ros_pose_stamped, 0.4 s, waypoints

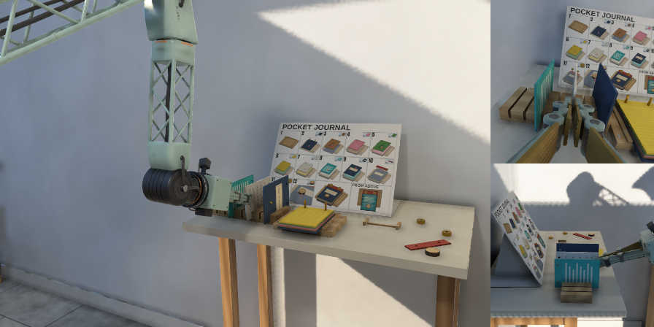R 897 -118 79, 94 -4 -34, -4 -100 0, 3. Base. Camera -139 -732 423, 85 50 -19, 50 -87 -4
pose: {position: {x: 0.8970, y: -0.1177, z: 0.0795}, orientation: {x: 0.819, y: -0.016, z: 0.573, w: 0.012}}
gripper: {position: 0.0029}
base: {forward: 0.0000, left: 0.0000, turn_left: 0.000}

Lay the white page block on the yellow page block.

pose: {position: {x: 0.8940, y: -0.1265, z: 0.2007}, orientation: {x: 0.818, y: 0.015, z: 0.573, w: 0.054}}
gripper: {position: 0.0000}
base: {forward: -0.0001, left: 0.0000, turn_left: 0.000}
